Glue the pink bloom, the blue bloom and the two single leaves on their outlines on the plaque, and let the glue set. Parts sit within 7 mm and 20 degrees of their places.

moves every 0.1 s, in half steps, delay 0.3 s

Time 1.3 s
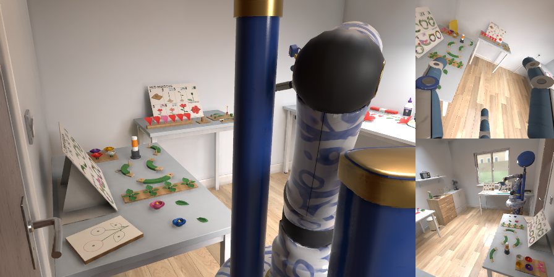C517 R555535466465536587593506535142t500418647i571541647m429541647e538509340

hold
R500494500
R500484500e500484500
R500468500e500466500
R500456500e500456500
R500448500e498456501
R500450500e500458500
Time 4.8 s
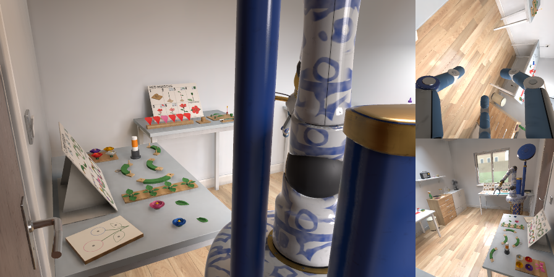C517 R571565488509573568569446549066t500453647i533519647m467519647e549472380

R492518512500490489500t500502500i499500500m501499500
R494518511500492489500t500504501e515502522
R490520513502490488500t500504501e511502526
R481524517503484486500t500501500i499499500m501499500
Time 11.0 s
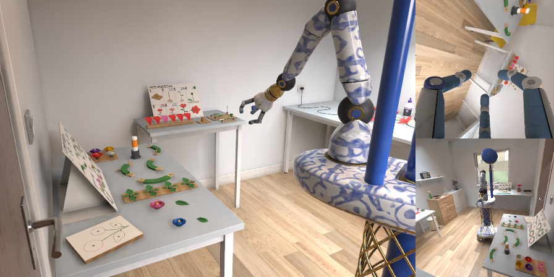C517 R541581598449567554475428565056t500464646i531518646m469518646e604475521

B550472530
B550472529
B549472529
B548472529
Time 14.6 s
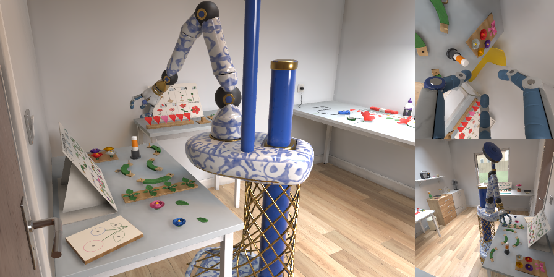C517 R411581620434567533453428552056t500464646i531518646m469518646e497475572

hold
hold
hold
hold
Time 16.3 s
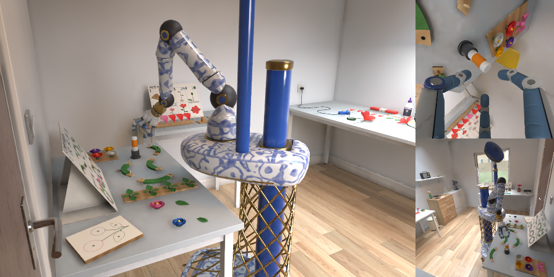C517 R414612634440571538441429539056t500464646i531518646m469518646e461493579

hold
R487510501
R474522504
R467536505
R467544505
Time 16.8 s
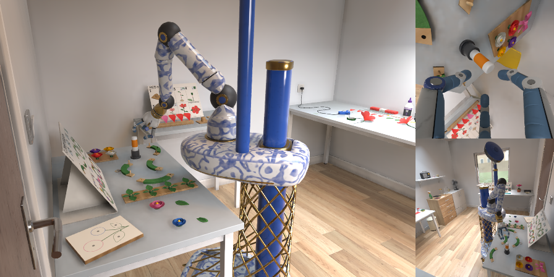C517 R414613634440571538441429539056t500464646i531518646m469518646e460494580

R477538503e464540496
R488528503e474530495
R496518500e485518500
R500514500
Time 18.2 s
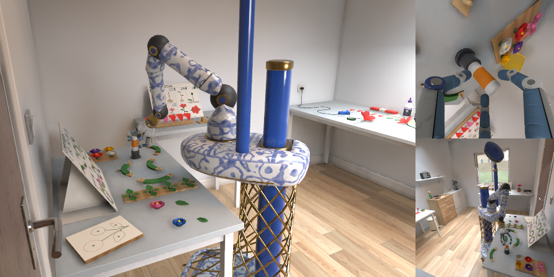C517 R406625635440571538441429539051t500467646i529517646m471517646e450506580

Rt500506498i492495497m508496497
Rm508496497
Rt500505499i492496497m508496497
hold
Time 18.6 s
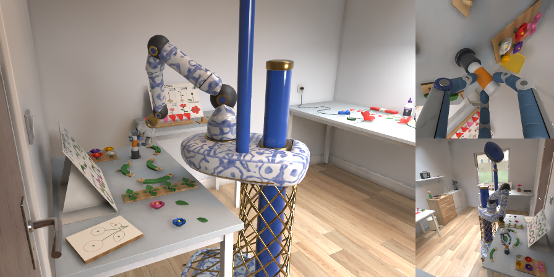C517 R406625635440571538441429539031t500478646i521511646m479512646e450506580

hold
hold
hold
hold
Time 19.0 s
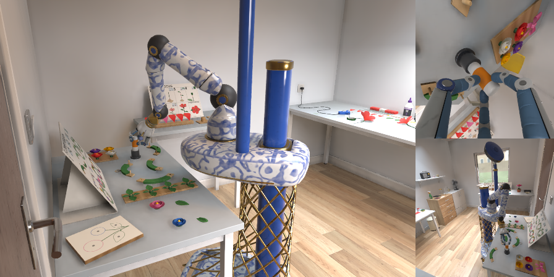C517 R406625635440570538441429539026t500482645i521510646m479510646e450506580

hold
R500480500
R500458496
R501438476499498498500
R500430452498494496500
R499444425498490496500
R500464405498486494500
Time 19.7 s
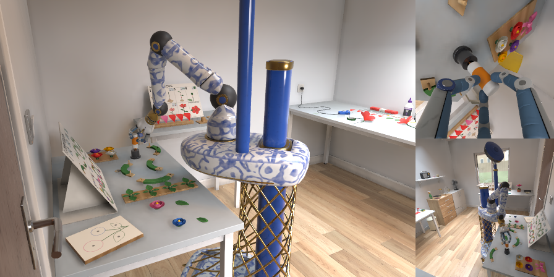C517 R406617633441571538440430538026t500482645i521509646m479509646e456498578

R501474396495482493500i493499498
R500476394495480493500
R500476394493478494500
R500476394493476492500
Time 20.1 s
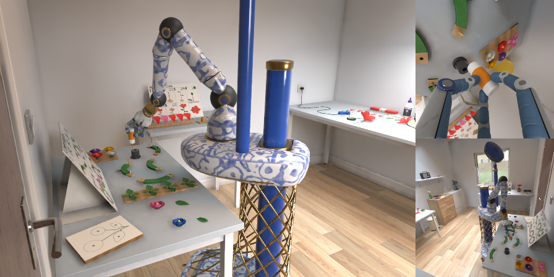C517 R406608614440574530434433533026t500482645i521509646m479509646e467488568

R501476396493474492500
R500476394493474492500
R500474394493474494500
R500474394495472493500
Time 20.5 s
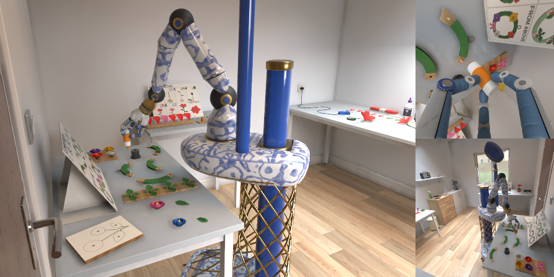C517 R407603590440578516426438524026t500482645i521509646m479509646e478481563

R500476394495470493500
R500478394497470497500
R500478394497472499500
R501480392497470499500
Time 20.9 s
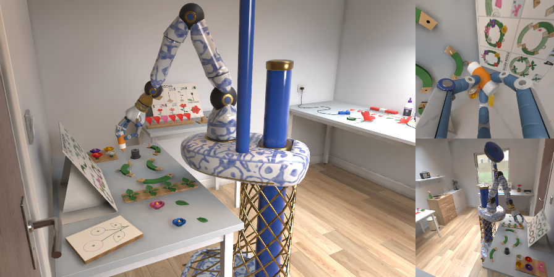C517 R407597564442582500419443508026t500482645i521509646m479509646e487477561

R503486393499470498500
R503488393500470500500
R505492390499472503500
R507496391499472503500
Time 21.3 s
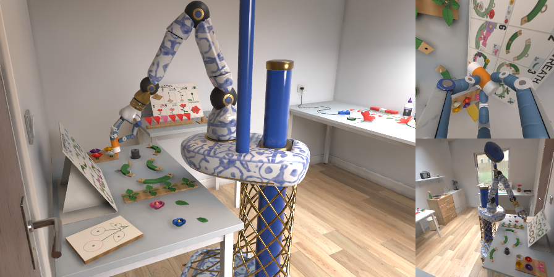C517 R407593540445582487418443490026t500482645i521509646m479509646e490476559

R510500392500472504500
R510504392498472505500
R510510392498472505500
R511514394497472508500
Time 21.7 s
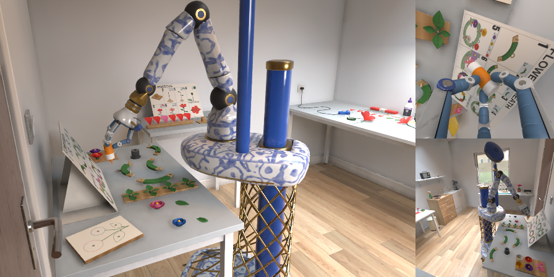C517 R409592519446581477423442475026t500482645i521509646m479509646e490478552

R513520395497474508500
R516526396497476508500e488526438
R517532400495478509500
R520538401495478509500
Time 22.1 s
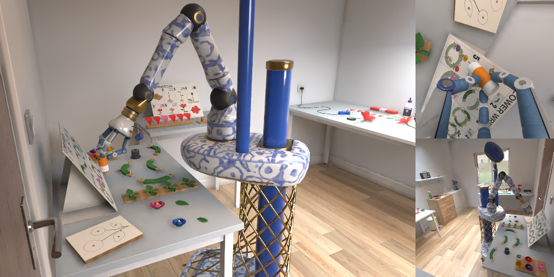C517 R412596492449578464433437460026t500482645i521509646m479509646e486481542

R520544405495480509500
R521550409495482509500
R523556413495482509500
R521558420497484508500
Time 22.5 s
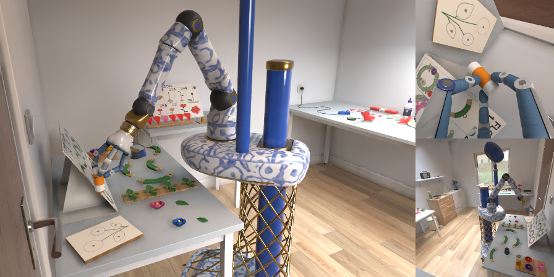C517 R416604473450574455443433453026t500482645i521509646m479509646e484489527

R518550439498490505500
R513536458497494503500
R507518480
hold
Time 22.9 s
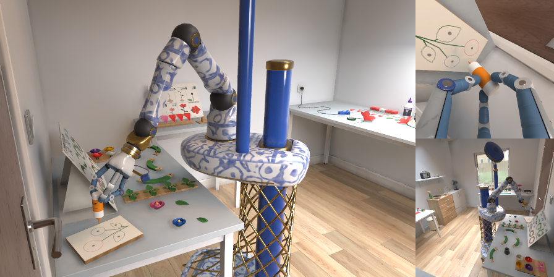C517 R421616455452571448452429448026t500482645i521509646m480509646e483501513

hold
hold
R500500500
hold
hold
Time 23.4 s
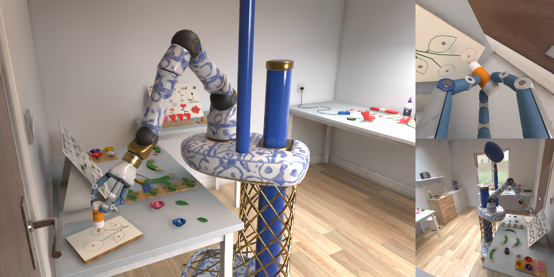C517 R421618452452570447453428448026t500482645i521509646m480509646e482503511

hold
R493508492
R487518484
R483530481
R484536483
R491530489
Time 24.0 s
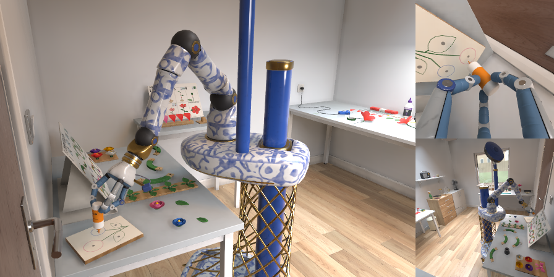C517 R420620451452570447453428448026t500482645i521509646m480509646e481506509

R498520496
R500510500
R499500503
R497488510
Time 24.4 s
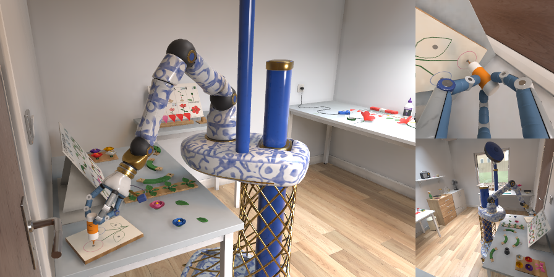C517 R418627448452570447453428448026t500482645i521509646m480509646e479512506

R496478523i493498497
R494478548
R491488567
R488502572i493499498e480488525
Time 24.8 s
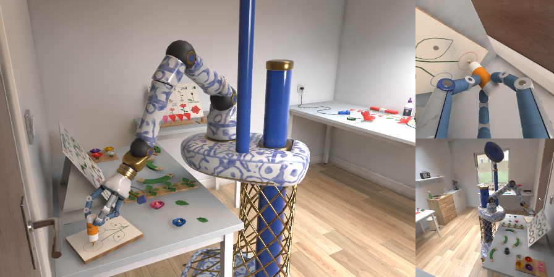C517 R417625450452570447453428448026t500482645i521509646m480509646e478509508

R491512562e481498517
R494518539
R496520517
R500512504
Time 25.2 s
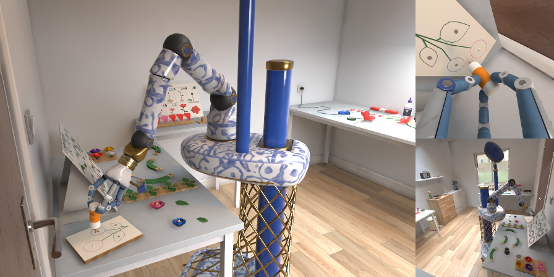C517 R415624463452569446453428448026t500482645i521509646m479509646e474506514

hold
R511488495
R524478490
R547478483
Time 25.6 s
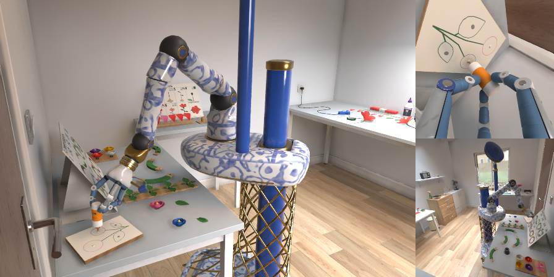C517 R415627467452569446453428449026t500482645i521510646m480510646e472508514

R565488473
R570502471
R564512476
R541518483
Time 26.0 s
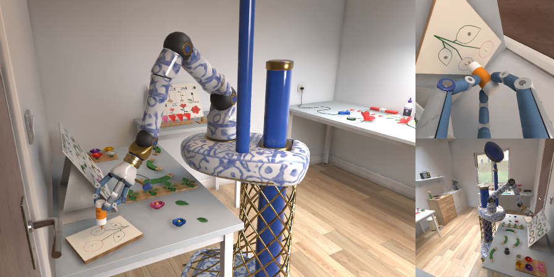C517 R422623464452570446453428448026t500482645i521509646m480509646e480504512

R517520493
R504512498
R501500502
R497490510
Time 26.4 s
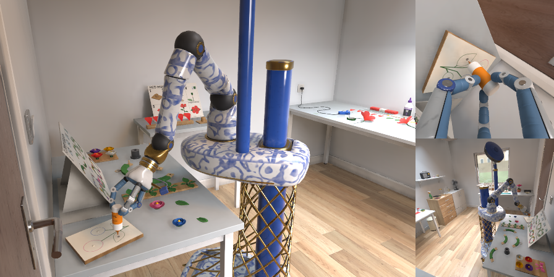C517 R434626459452570447453428448026t500482645i521509646m480509646e486506507

R491478519
R482478540
R475490560
R471502562
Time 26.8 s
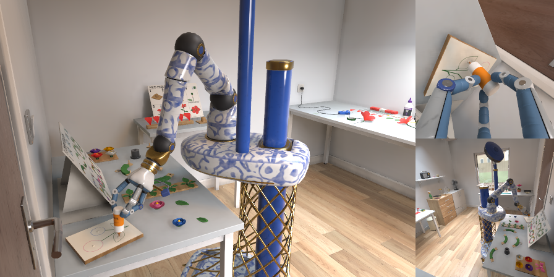C517 R433626461452570447453428448026t500482645i521509646m480509646e485504509

R476512553e470508512
R486518534
R495518515
R500512504
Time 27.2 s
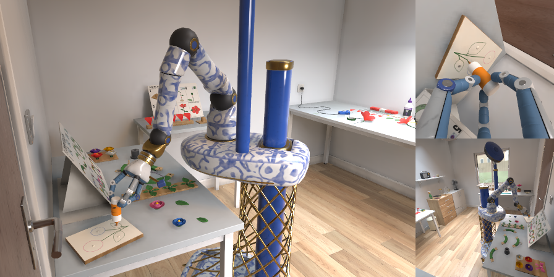C517 R428625474452570446453428448026t500482645i521509646m480509646e479502514

R502500504
R512484513
R522470523
R529460529
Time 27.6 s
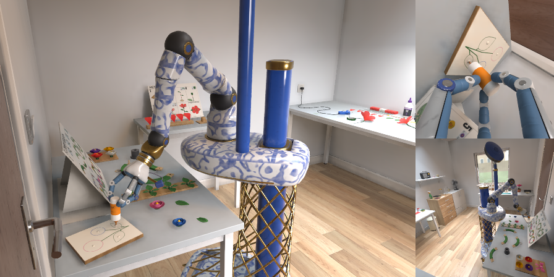C517 R427627476452569446453428449026t500482645i521510646m480509646e477504514

R527464528
R514478518
R504492505
hold
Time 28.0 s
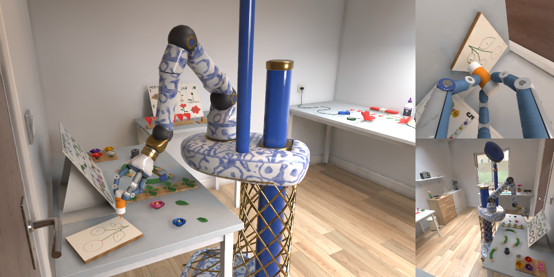C517 R432620481452570446453428448026t500482645i521509646m480509646e481496519

hold
hold
R485490517500502500500
R470480536502506499500
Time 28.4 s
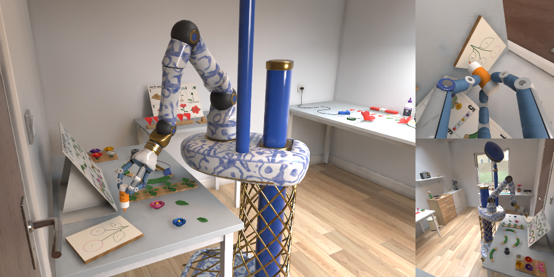C517 R433619482452570446453428448026t500482645i521509646m480509646e482496520

R456470555501512497500
R447462567502516499500
R442460574503518501500
R441462578503522501500
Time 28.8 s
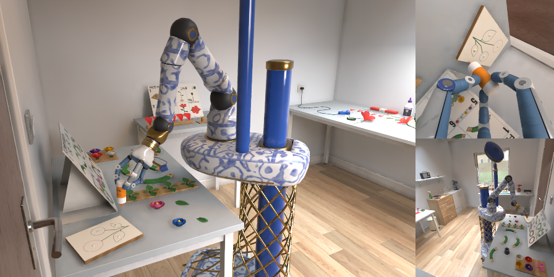C517 R427615489450570449450429450026t500482645i521509646m480509646e480492526

R444464579503524503500e510480535
R447464580502526506500e513484527
R452466583500528506500e508486525
R454470588500528506500
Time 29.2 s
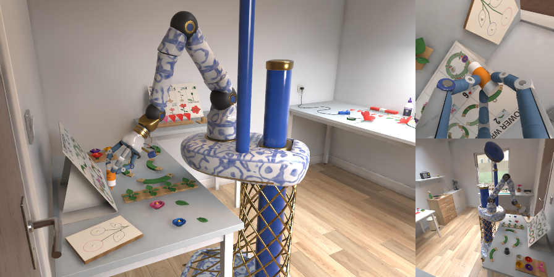C517 R413606508441570460443429458026t500482645i521509646m480509646e480486536

R457474589500528506500
R459476590500530506500
R463480593499530507500
R467484598498530505500
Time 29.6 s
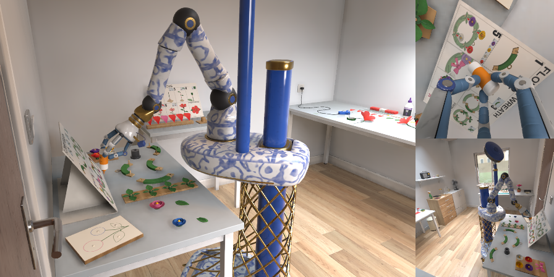C517 R403600525432568472439427469026t500482645i521509646m480509646e481484542

R471488598497530503500
R476490599497530503500
R483494600496530502500
R486496603495530498500e487502521
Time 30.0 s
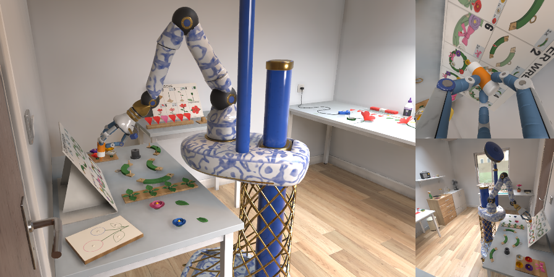C517 R395596547425565487437424485026t500482645i521509646m480509646e479483547

R491500603494528496500
R497506603496528495500
R501510603497528493500
R505512602497528493500
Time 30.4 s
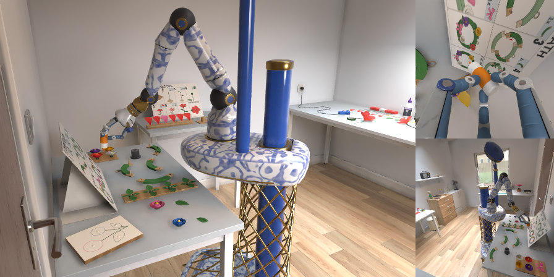C517 R392595569425566501434425502026t500482645i521509646m480509646e476483553

R509516600497528493500
R515520600499526492500
R517522599499526492500
R523524599497526493500
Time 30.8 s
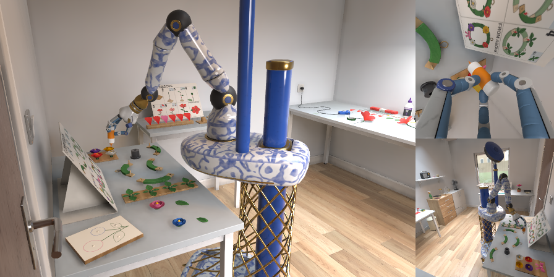C517 R393599595431571516432429520026t500482645i521509646m480509646e472485560

R526526595497522493500e475518534
R528530594498520494500e473522535
R529532592498520496500e474524543
R532532588499518498500e476524547
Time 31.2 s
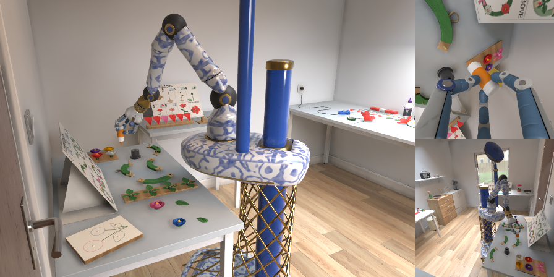C517 R398604614438574525433433532026t500482645i521509646m480509646e466488568

R526524569499512498500e482520540
R518516549500506500500
R511508526500504500500
hold
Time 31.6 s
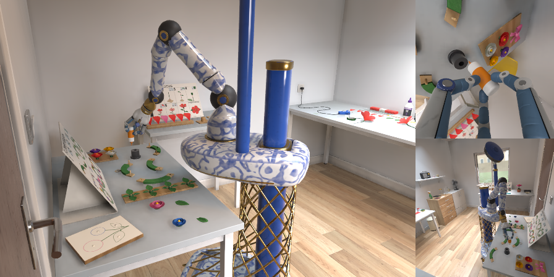C517 R404611634443576531436435541026t500482645i521509646m480509646e461493578

hold
hold
hold
R496518502502500499500
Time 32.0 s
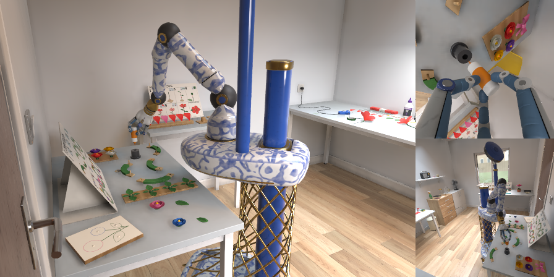C517 R405612636443576532437435542026t500482645i521509646m480509646e461494580

R494536502
R496546502
R500546500
R500536500
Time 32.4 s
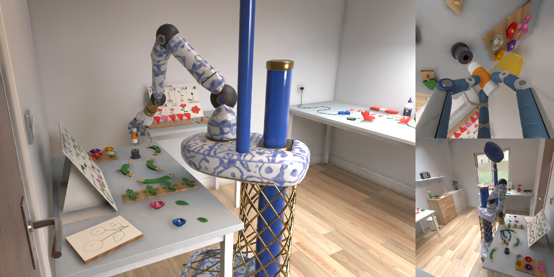C517 R405616636444576532436435542026t500482645i521509646m480509646e457497580

R500526500
R500514500
hold
hold
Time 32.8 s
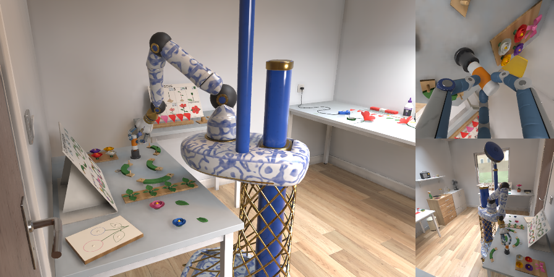C517 R405625637444576533436435542025t500482645i521509646m480509645e451504581

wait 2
Ri496499499m503499499
Ri499500500m501500500
Rt500499500i501501500m499501500
Rt500498500i501501500m499501500
Rt500497500i502501500m498501500
Rt500497500i502501500m498501500
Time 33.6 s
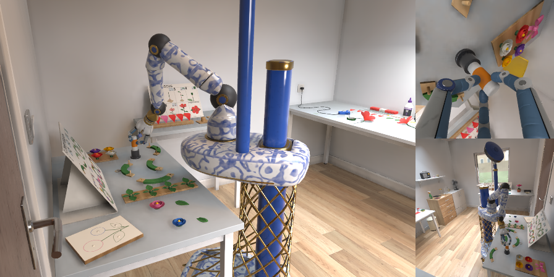C517 R405625636444576533437435542027t500482645i522510646m479510646e451505581

Rt500490501i506504500m494504500
Rt500490501i504504500m495504500
Rt500492501i503504500
Rt500496501m499502501
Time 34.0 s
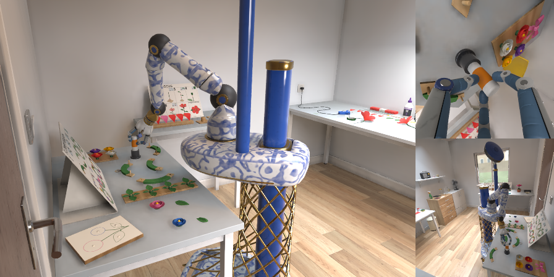C517 R405625636444576533436435542032t500479645i524511646m477511646e451505581

hold
Rm500501501
Rm500501500
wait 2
R500480500t500494500i505503500m495503500
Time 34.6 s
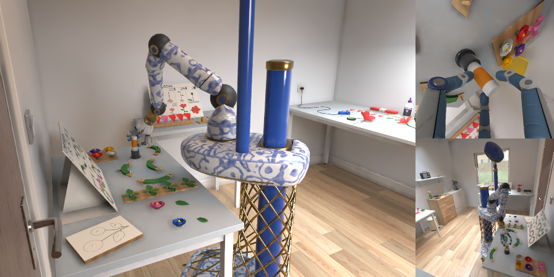C517 R405625636444576533436435542047t500469646i528515646m473516647e451505581

R500458496499500498500t500488500i509506500m490506500
R494448470t500490500
R486448439498498496500
R478462414495498493500m498501500
R477478401491498493500
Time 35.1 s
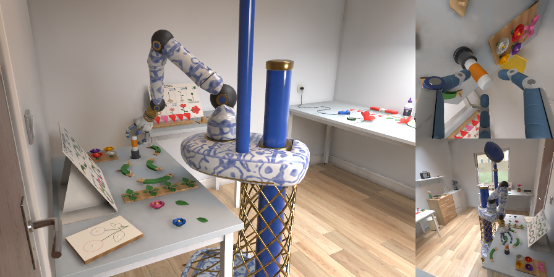C517 R404616632444577532436436542067t500458646i536521646m464521647e456498578

R475486396488496492500
R474488394487494495500
R474488394484494498500
R476488395483492501500
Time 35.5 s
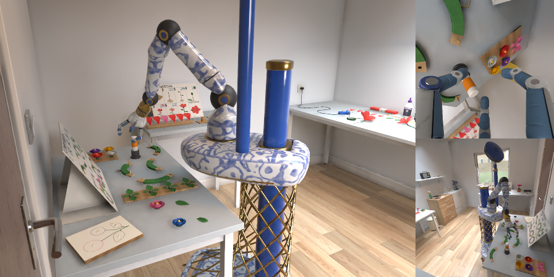C517 R399612613448581527432441544069t500457646i537521646m463521647e463491569

R483490395482492503500
R491492393483492505500e516490481
R503498393483490505500e514492475
R516504392483490505500
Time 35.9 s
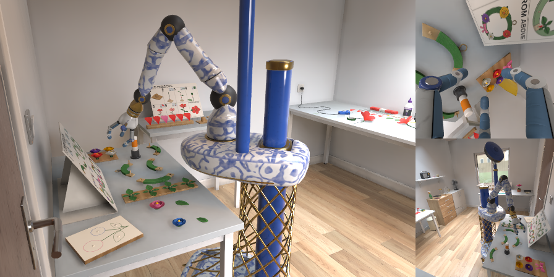C517 R395609589447583514430447547069t500457646i537521646m463521647e467487564

R527508396483492505500
R536512399484492502500
R545516404487492499500
R552520405489492494500
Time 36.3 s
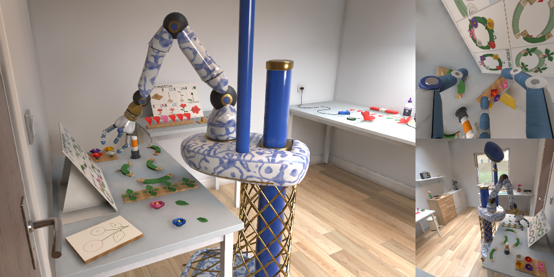C517 R397610565443582500429450549069t500457646i537521646m463521647e470486558

R556522410491494489500
R562522414494494485500
R565524417496494480500
R568526418498496475500
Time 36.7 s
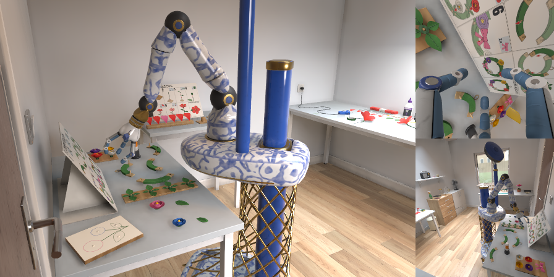C517 R409614544446584491424457549069t500457646i537521646m463521647e473486550

R569526422501496471500
R573526425504496468500
R574528428507496465500
R577530429509498464500
